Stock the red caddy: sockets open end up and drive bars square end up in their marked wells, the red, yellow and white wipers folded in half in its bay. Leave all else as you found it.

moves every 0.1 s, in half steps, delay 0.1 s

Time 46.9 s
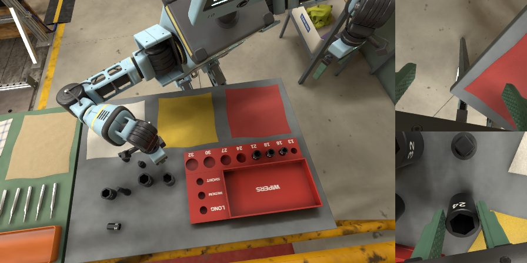C565 R450689304500600500438500579038e385643343 L608647370499600500416499445110e637610439

R500500500500500500497
R500500500500500500497
R500500500500500500497
R500500500500500500497
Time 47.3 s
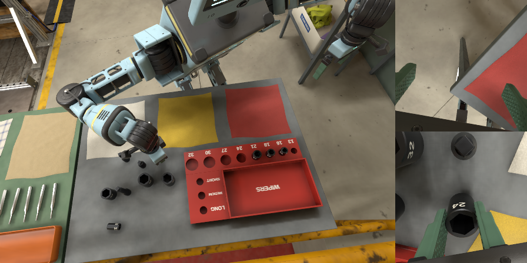C565 R450689304500600500438500579033e385643343 L608647370499600500416499445110e637610439

R500500500500500500497
hold
R500500500500500500497
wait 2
R500482500
R500464500
R504448501
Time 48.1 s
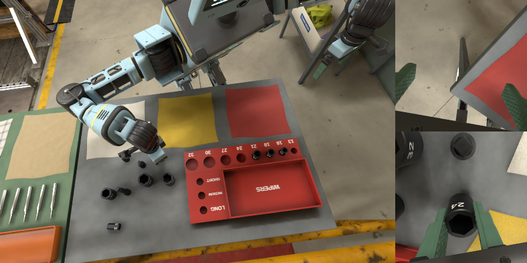C565 R450688304500600500438500579032e385643343 L608647370499600500416499445110e637610439

R508438499
R527446499500498500500
R547462498500496500500
R568480496500494500500
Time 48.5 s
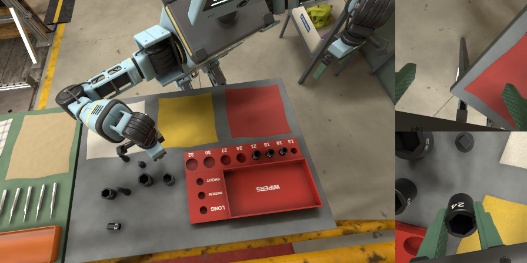C565 R452676304500600500438500579031e387641339 L608647370499600500416499445110e637610439

R582494496500492500500
R592502496500490500500
R594502497500490500500
R596500497500492500500
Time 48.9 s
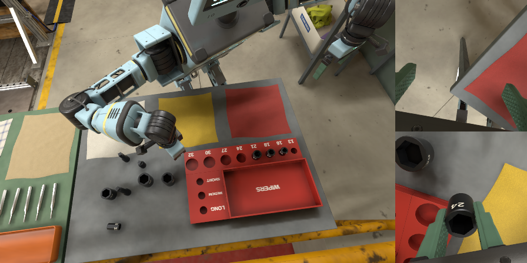C565 R470674303500600500434500575032e399635326 L608647370499600500416499445110e637610439

R596500497500492500500e579476447
R596500497500492498500e581476454
R594500497498492498500e582480460
R596500497498492500500e584482464
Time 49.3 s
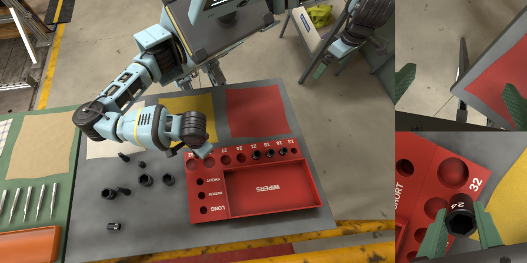C565 R491674302500600500429500570032e416630314 L608647370499600500416499445110e637610439

R596500497500492500500e589484469
R594500497500492500500
R590500496500492498500
R580500496500492498500
